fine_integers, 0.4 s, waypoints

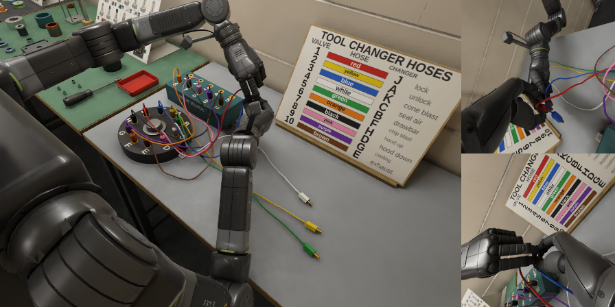R 547 -33 167, 50 87 -4, 83 -49 -26, 10, tips 8 41 125, 24 63 126, 6 71 126, -10 43 56, -22 41 51. L 555 -29 184, 30 -18 -94, 50 87 -1, 21, tips 15 -29 124, 23 -64 125, 6 -66 125, -10 -40 66, -21 -39 60. Base. Camera 17 -406 645, 53 43 -73, 64 -77 0
54693,-3312,16688,-16670,-6924,-13706,1047,825,4115,12534,2408,6266,12593,643,7057,12581,-976,4262,5573,-2161,4145,5079,55489,-2901,18422,7240,27037,-1416,2062,1509,-2894,12395,2348,-6359,12538,635,-6553,12515,-975,-4006,6561,-2100,-3902,5983,0,0,0

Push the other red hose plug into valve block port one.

54711,-3374,16848,-16689,-6939,-13697,52,1680,6526,11726,2215,5105,12220,584,5973,12228,-992,4240,5625,-2103,4125,5099,55465,-2788,18053,7264,27054,-1311,1046,1509,-3194,12395,2420,-5669,12532,644,-5903,12527,-979,-4012,6564,-2073,-3901,5993,1,-4,-1
